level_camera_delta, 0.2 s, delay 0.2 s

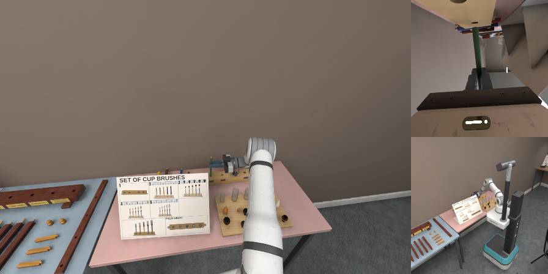R 37 665 687, -100 8 -3, 3 -1 -100, 10. Base. Camera 819, 0 56 83, 100 0 0

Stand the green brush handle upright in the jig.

R501513499500500500490 B500500500
